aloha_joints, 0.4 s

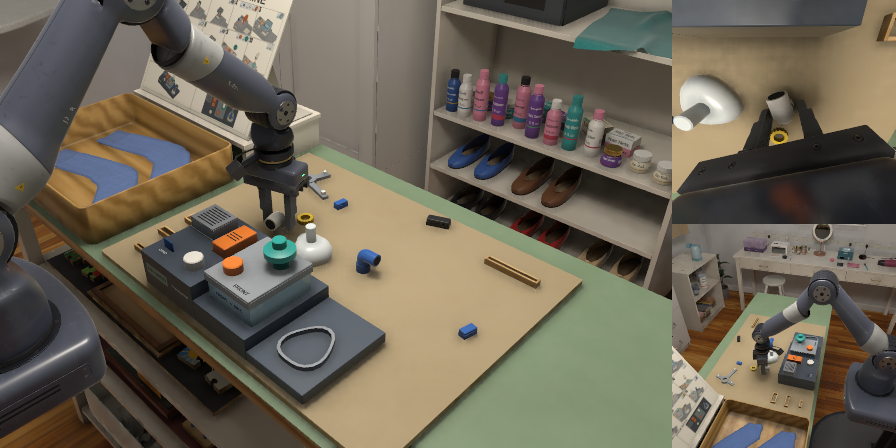R joints -2 54 78 0 48 165, 568 17 41, 0 0 -100, -30 95 0, 38. Torso joints 538. Base. Camera -69 -800 716, 58 60 -56, 71 -70 -2
[-0.033, 0.940, 1.360, -0.001, 0.840, 2.871, 0.35, 0.538, 0.000, 0.000, 0.000]

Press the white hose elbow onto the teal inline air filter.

[-0.033, 0.942, 1.359, -0.002, 0.840, 2.872, 0.00, 0.538, 0.000, 0.000, 0.000]
